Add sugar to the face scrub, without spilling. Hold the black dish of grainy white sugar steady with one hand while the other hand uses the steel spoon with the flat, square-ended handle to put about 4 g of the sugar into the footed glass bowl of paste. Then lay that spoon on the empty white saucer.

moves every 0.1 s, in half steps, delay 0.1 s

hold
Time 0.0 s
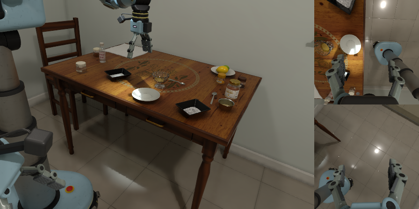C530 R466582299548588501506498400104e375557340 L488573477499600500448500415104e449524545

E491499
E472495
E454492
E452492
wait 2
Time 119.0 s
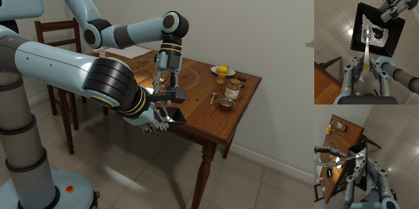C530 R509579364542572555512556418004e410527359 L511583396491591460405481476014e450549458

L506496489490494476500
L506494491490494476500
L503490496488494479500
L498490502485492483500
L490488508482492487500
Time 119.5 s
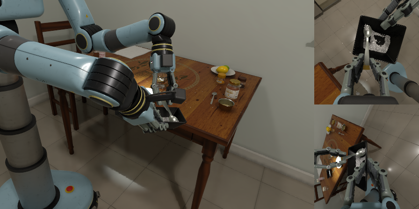C530 R509579364542572555512556418004e410527359 L512581393512586450404498472014e440556463

L488488510479494490500
L488490508483496493500
L493494505489498496500
L496496501
L498496500498500500500
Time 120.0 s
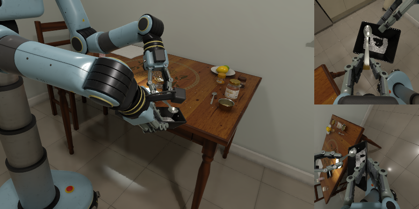C530 R509579364542572555512556418004e410527359 L510579395521577440405500468014e435560469

hold
hold
L500500502
hold
hold
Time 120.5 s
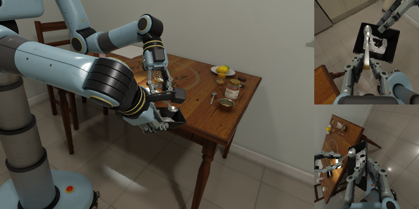C530 R509579364542572555512556418004e410527359 L510579395521577440405500468014e435560470

hold
hold
L487500504504500509500
L474500509511500520500
L468500510513500527500
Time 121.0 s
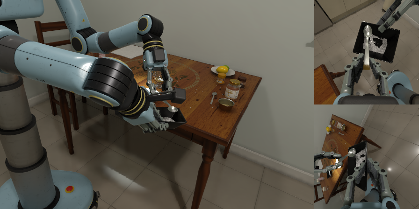C530 R509579365542572555512556418004e410527359 L509579396518579441405497468014e436559469

L470500511515502527500
L470504509515500529500
L471504505515500529500
L472506499513498531500
L477506494508498532500
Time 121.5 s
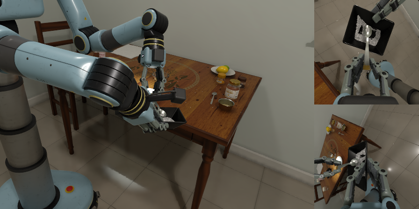C530 R509579364542572555511555418004e410527359 L502580398500587451408481466014e439557465

L481508490504496533500
L487506492502494535500
L493502495497492536500
L498498498493490537500
L500498498489490537500
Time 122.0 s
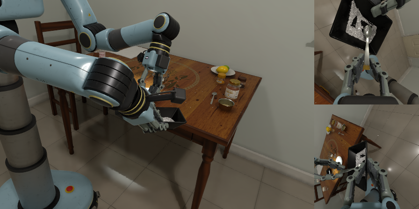C530 R509579364542572555511555418004e410527359 L498582396475585454419456461014e446553462

L502496498490490533500
L507496497493492525500
L515494497499494518500
L521492496502498511500
L527492495506500503500
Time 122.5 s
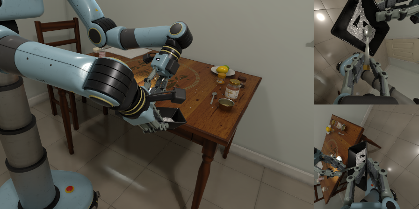C530 R509579364542572554511555418004e410527359 L499581395458574447436434459014e454548463

L527494495
L525496496505500497500
L522498500503500494500
L522500502502502490500
L516502501502506480500
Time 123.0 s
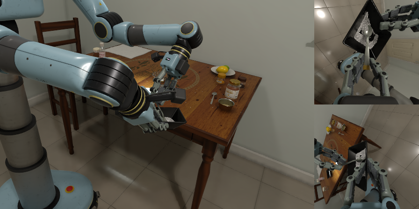C530 R509579365542572555511556418004e410527359 L506580394457575450436436457014e460542460

L508504499503508470500
L502506498503508464500
L500506500503510462500
L504504501503510462500
L506502499503508462500
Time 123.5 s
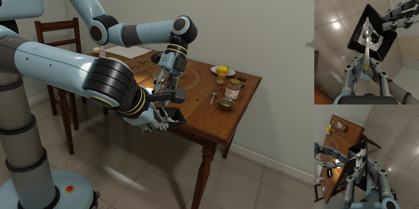C530 R509579364542572555512556418004e410527359 L509581394474585453420455461014e455546459

L509500498503506462500
L509500498501506462500
L509498496501506462500
L509498496501504464500
L506494499498502469500
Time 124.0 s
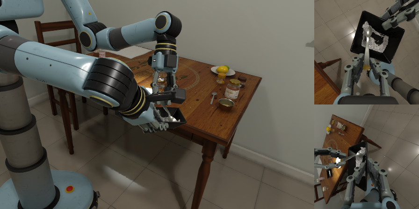C530 R509579364542572555512556418004e410527359 L511582393504589455407488467014e443553459

L501492504490500476500
L494490511485500483500
L490490512482500489500
L490490510483500493500
L493492505487500495500
